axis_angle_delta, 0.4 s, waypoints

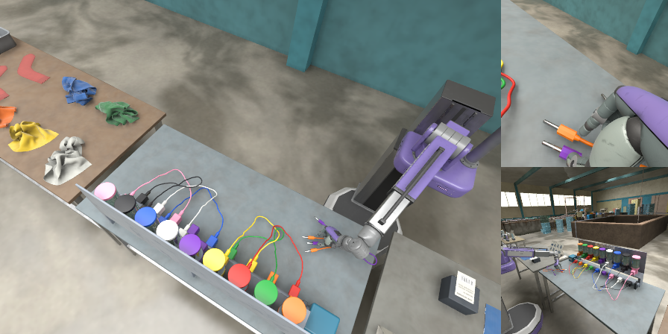R 623 -267 42, 29 -33 -90, -84 -54 -7, 9, tips 15 27 122, 15 67 123, 7 35 83, -9 31 77, -18 32 67. Base. Camera 1222 -362 1309, -50 -26 -83, -54 84 6

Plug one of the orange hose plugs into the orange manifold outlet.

position: -2.2 -0.7 1.5; rotation: -0.67 -0.45 -0.59 5.2; gripper: 0.9; thumb: 0.0 0.0 0.0; index: 0.0 0.0 0.0; middle: 0.0 0.1 0.4; ring: 0.0 0.0 0.1; little: 0.0 0.1 0.4
base: 0.0 0.0 0.0
